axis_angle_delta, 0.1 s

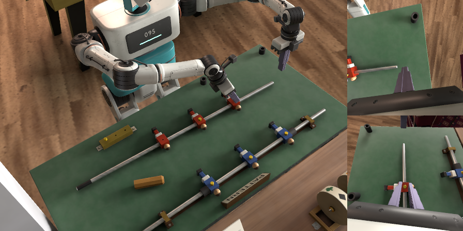R 452 197 55, 8 45 -89, 98 -18 0, 22. L 456 449 86, 0 0 -100, 2 100 0, 0. Base. Camera 1186 -495 1172, -56 30 -77, 55 84 -7

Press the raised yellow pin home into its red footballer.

right position: 0.0 0.0 0.1
left position: 0.0 -0.2 0.0; gripper: 0.0
base: 0.0 0.0 0.0
